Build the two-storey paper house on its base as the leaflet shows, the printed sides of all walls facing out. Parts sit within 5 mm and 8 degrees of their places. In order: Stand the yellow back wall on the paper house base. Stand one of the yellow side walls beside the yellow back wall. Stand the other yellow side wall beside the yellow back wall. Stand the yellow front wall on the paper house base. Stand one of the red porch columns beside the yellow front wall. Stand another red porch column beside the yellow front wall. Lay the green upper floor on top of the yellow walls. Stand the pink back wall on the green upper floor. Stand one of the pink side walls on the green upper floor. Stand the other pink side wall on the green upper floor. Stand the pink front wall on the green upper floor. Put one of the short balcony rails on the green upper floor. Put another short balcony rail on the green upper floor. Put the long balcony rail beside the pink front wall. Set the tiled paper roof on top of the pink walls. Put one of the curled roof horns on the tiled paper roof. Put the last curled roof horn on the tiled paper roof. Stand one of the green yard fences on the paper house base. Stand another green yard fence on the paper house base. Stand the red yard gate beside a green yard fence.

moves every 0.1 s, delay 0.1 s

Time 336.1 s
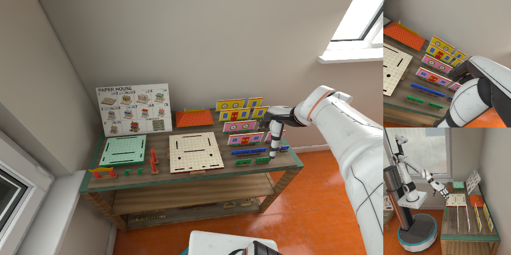C544 R578620361500600500512500599136t521485675i530648677m506649678r482650673l460647646e534531238

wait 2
Ri501500500m501500500r500485502l500497502
Ri503500500m502500500r501441491l502469509
Rm503500500r502417458l509424494
Ri502501500r503433425l510416454
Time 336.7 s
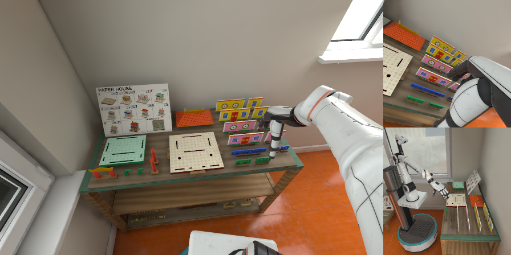C544 R578620361500600500512500599136t521485675i532648677m507649678r483604669l462623654e534531238

Rr502472437l506449436
Rr501496469l501488453
R500500500r501500493l500502480
Rr500500497l501501496
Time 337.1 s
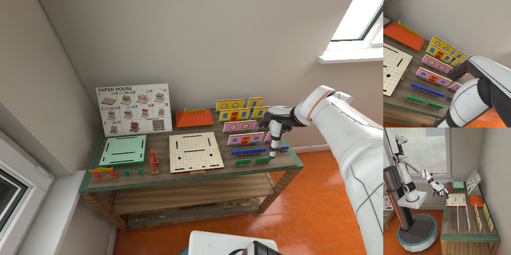C544 R578620361500600500512500599136t521484675i533648677m509649678r485557596l469554590e534531238

R500497500l501500497
R500491500l501500498e500492500
R500484499e500483500
R501478500l500501499e500479500
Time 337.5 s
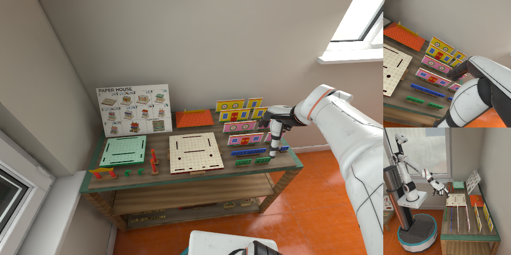C544 R578620361500600500512500599136t521484675i533648677m509649678r486557594l470555586e534532238

R501473500e499480499
R500476500e500481499
R500479499e500480500
R500482499e500480500
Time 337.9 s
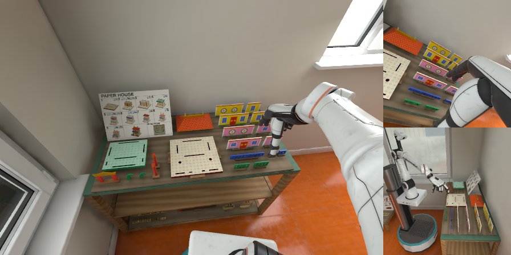C544 R578618361500600500512500599136t521484675i533648677m509649678r485557594l469556585e533532238

R500481500e500480500
R500480500e500480501
R500480500e500480501
R501484500e500480501
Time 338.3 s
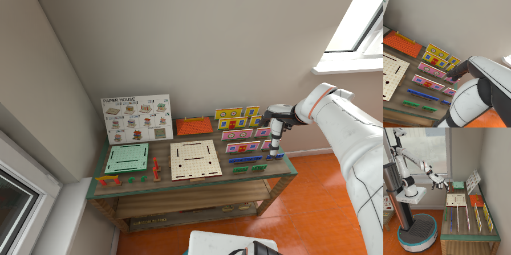C544 R578618361500600500512500599136t521484675i533648677m509649678r485557594l469556585e533532238

R501491500e501484502
hold
R500500499
hold
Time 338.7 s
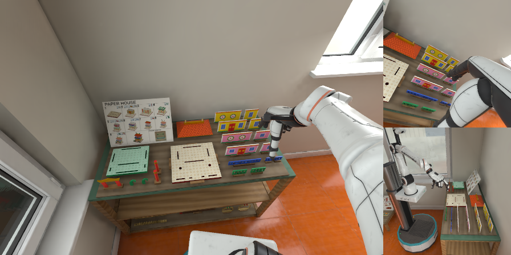C544 R578620361500600500512500599136t521484675i533648677m509649678r485557594l469556585e534531239

hold
hold
B502496503
B508487511
B517476520
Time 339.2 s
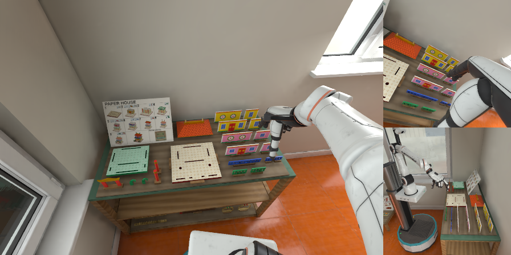C544 R578620361500600500512500599136t521484675i533648677m509649678r485557594l469556585e534531239

B524466529
B529458535
B532454539
B534452541
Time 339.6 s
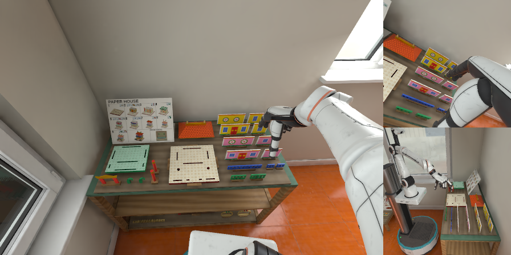C544 R578620361500600500512500599136t521484675i533648677m509649678r485557594l469556585e534531238

B531455538
B528460534
B521470526
B513480518
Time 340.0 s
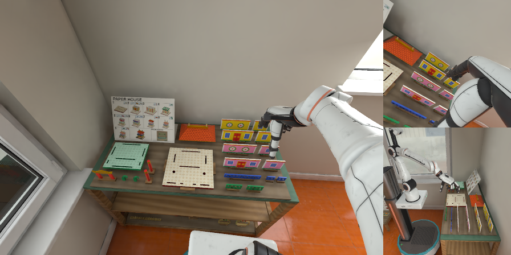C544 R578620361500600500512500599136t521484675i533648677m509649678r485557594l469556585e533531238

B505492507
hold
hold
hold
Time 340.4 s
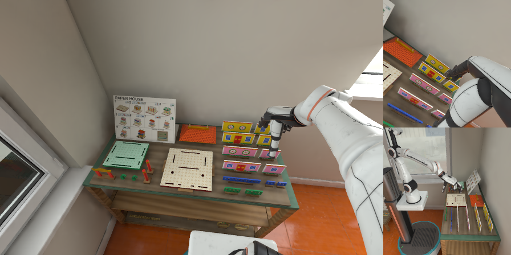C544 R578620361500600500512500599136t521484675i533648677m509649678r485557594l469556585e533531238

hold
R500507513499499498500t500503501i501497501m500497500
R500515529499498495500t500508502i501491501m500492500
R500523544498497493500t500512501i500488500m500488500
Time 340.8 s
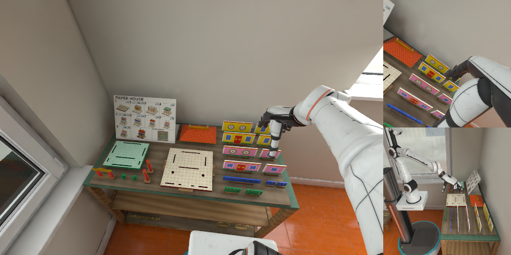C544 R578621363501600500511500599136t521485675i533647678m509648678r485557594l469556585e535531241

R500526552498496492500t500512500i500491499m500488500
R500528556499496491500t500510499i500491499m500488500
R500528556500496491500t500510500i500488500m500488500
R499528556500497492500t500513500i500487500m500488500
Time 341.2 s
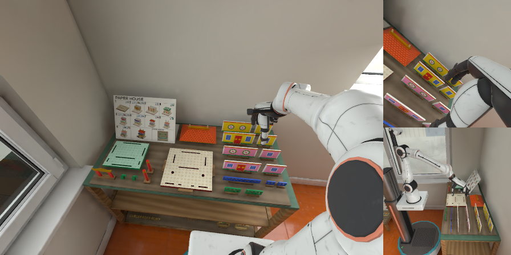C544 R579632384513599495506504600111t522500676i534632678m509633678r485557594l469556585e544530262

R499528558500498492500t500513500i500487500m500488500
R499528558501499492500t500511500i500488500m500488500
R499528557501500492500t500510500i500488500m500488500
R500527555501500492500t500510500i500488500m500488500
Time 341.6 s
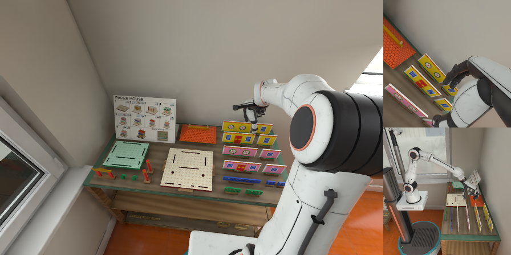C544 R580645410524597492504507600079t522515677i534615678m509617678r485557594l469556585e549537289

R500528555501501491500t500510500i500488500m500488500
R500530554501502491500t500509500i500488500m500488500
R499532552502503491500t500509500i500494500m500488500
R499534548502503491500t500510500i500495500m500495500
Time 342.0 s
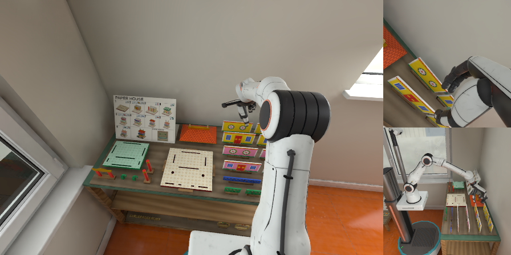C544 R580658434535593489507510599050t522528677i534599678m509601678r485557594l469556585e549552313

R498535543502503490500t500502500i500499500
R498531533503503491500t501509498i499492499m500494498r500501498l501500498
R499526523503502493500t500502500i500498500m500498500r501500500l501500500
R500514513503500495500t500503500r500500501
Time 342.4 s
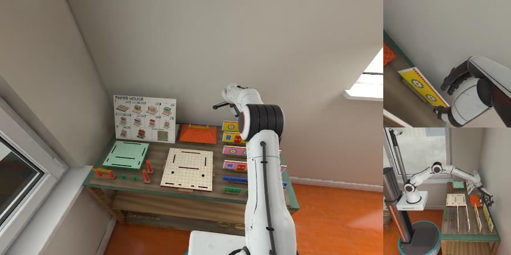C544 R580673452545588486514509599036t522536676i533593678m509594678r485557593l469556585e546574331

Rt500503500i500499500m500499500r500500501l501500500
Rt501515496i499493498m500493497r500501497l500500497
R501498499t499499500i500501500m500501500r500500501l500500499
R501500499500500500500t499496502r500500501l500500501
